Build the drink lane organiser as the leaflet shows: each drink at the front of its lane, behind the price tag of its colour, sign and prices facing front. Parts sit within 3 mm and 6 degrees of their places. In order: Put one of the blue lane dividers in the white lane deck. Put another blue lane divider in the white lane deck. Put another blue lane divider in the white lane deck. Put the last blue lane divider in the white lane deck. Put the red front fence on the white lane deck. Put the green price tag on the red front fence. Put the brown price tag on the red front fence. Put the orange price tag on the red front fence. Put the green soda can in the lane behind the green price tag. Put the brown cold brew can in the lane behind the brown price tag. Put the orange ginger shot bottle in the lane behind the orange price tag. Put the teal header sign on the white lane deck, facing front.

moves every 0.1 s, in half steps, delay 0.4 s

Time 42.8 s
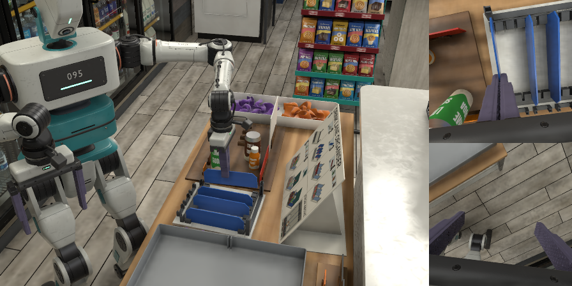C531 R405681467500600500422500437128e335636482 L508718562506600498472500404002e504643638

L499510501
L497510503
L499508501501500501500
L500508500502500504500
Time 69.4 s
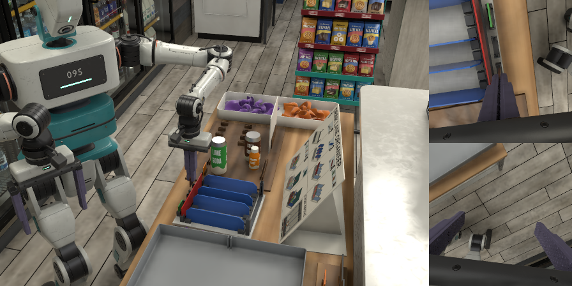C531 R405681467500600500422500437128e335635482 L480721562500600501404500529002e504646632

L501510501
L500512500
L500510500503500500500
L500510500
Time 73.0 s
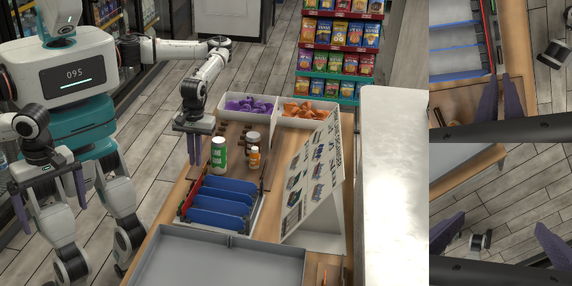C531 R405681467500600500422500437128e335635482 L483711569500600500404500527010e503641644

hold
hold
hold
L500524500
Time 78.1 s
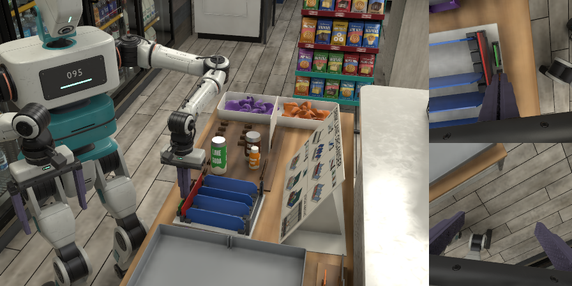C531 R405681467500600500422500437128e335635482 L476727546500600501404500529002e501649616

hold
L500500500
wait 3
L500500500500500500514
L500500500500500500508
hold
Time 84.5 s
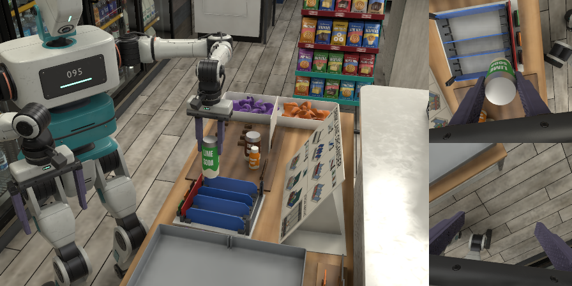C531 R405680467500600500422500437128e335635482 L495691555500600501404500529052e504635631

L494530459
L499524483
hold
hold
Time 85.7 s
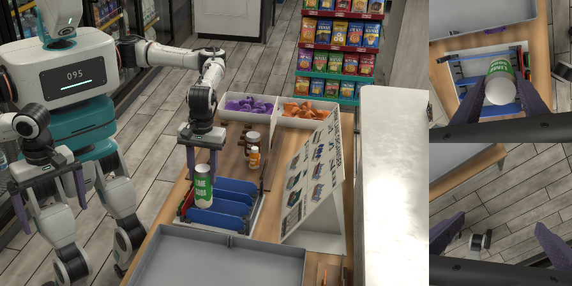C531 R405681467500600500422500437128e335636482 L491700530500600500404500528052e498637605

L499520499
L499510499
hold
hold
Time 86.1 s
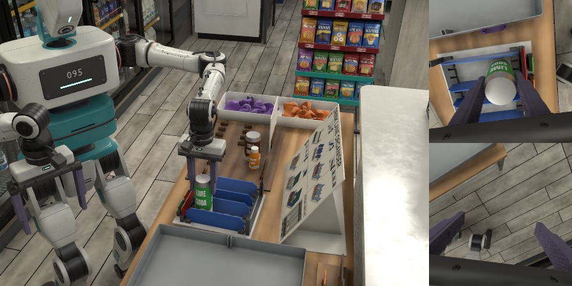C531 R405681467500600500422500437128e335635482 L491709530500600500404500528052e498641605

hold
L500498500501500501514
L500498500500500500513
L499498501500500500500
L500500503
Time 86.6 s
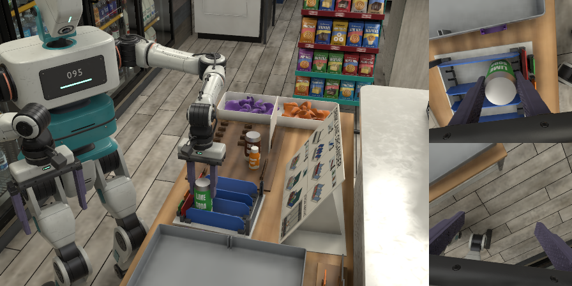C531 R405681467500600500422500437128e335635482 L490712530500600500404500528052e498642605

L501484501
L500456500
L502432504
L506420514
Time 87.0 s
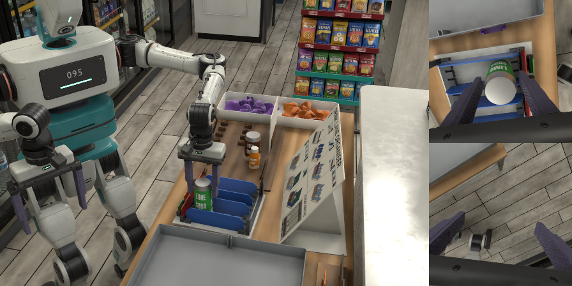C531 R405681467500600500422500437128e335635482 L490711530500600500404500528065e498642605

L520436537
L537470569500500500505e521484566
L549494591500500500504e524492592
L551502598
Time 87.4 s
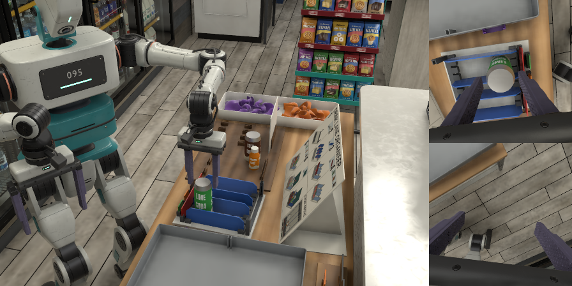C531 R405681467500600500422500437128e335635482 L491700531500600500404500528065e498639605

L548504598501500501506
L548506598
L549506597501500501503
L551504596
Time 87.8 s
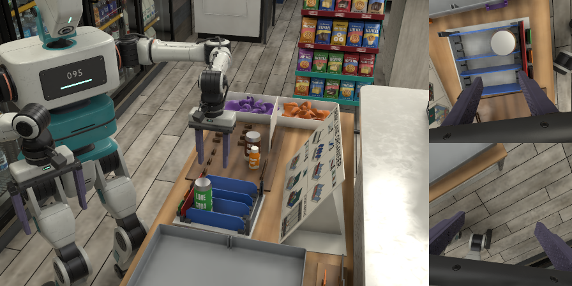C531 R405681467500600500422500437128e335635482 L498694544500600499404501528065e502635619

L549504597
L549506597e482498581
L551504598501500499504
L549504597
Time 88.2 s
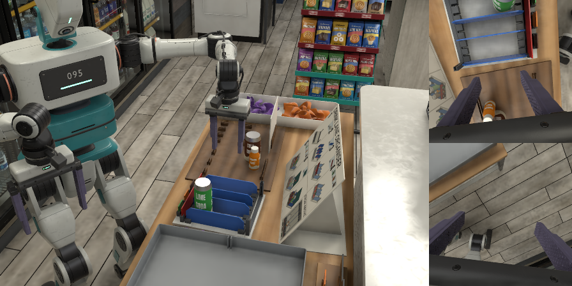C531 R405681467500600500422500437128e335636482 L511695568500600499404500528072e504637640

L549506597
L551504598
L545512584
L531524561
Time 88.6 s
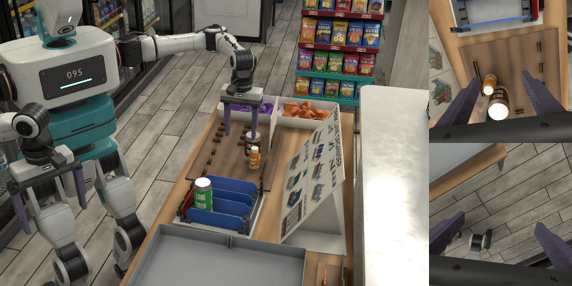C531 R405681467500600500422500437128e335635482 L522696590500600499404500529076e500637659

L517524535501500501505
L508512512
L503504503501500499500
L500500500
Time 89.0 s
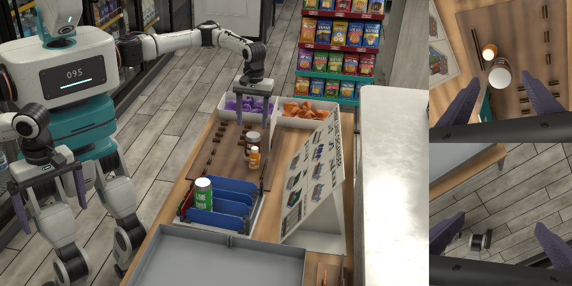C531 R405681468500600500422500437128e335635482 L531698607500600499404500529076e494638673

L500500500500500500497
L500500500
hold
hold
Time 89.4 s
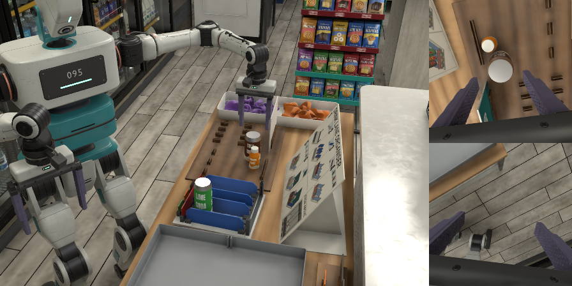C531 R405681467500600500422500437128e335635482 L534701612500600500404500529081e493639675

L497522494
L495546487
L497558492
L500560497
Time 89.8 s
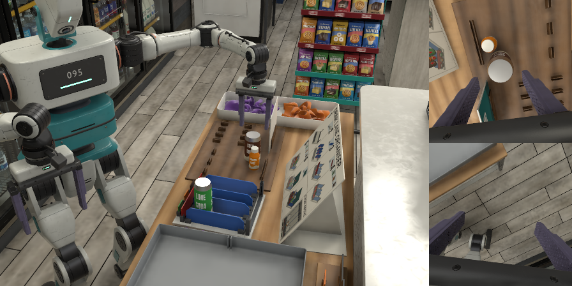C531 R405681467500600500422500437128e335635482 L534701612500600500404500529078e493639675

L500556500
L500548500
L500528500
hold
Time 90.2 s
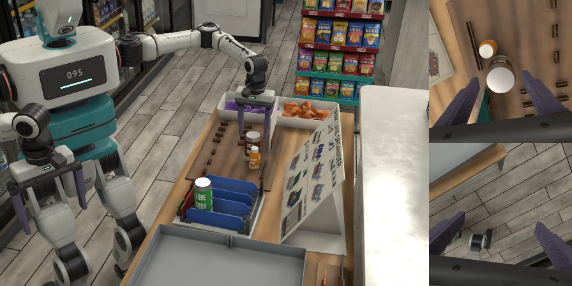C531 R405681467500600500422500437128e335635482 L533709610500600500404500529078e493639674

hold
L500498500500500500466
hold
hold
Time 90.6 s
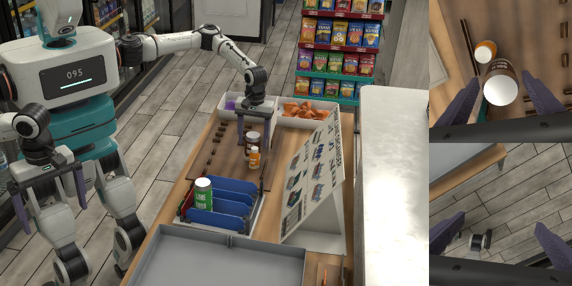C531 R405681467500600500422500437128e335635482 L533719610500600500404500529078e494641673

hold
hold
hold
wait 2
L500474500
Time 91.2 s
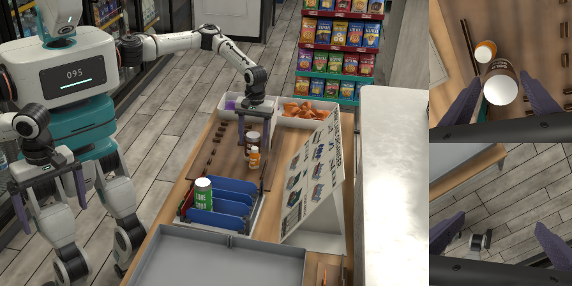C531 R405681467500600500422500437128e335635482 L533719610500600500404500529061e494641673

L500448500
L499432499
L499428499
L500426497
L497428492
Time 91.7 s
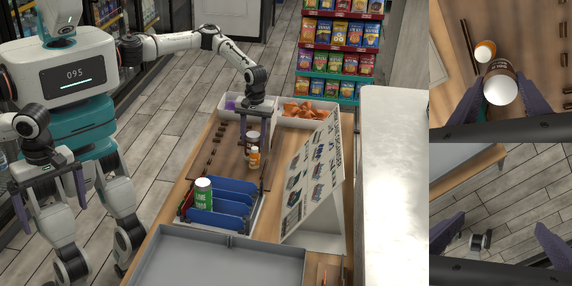C531 R405681467500600500422500437128e335635482 L533717610500600500404500529057e494640673

L486432477
L474438460
Re501500501 L464460442e518488465
L454484425e519488455
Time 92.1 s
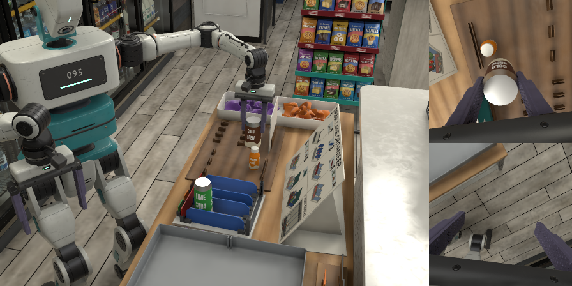C531 R405681467500600500422500437128e335635482 L533704610500600500404500529057e493639674

L450502416e522494450
L448514414e522498444
L448518414
L447518416
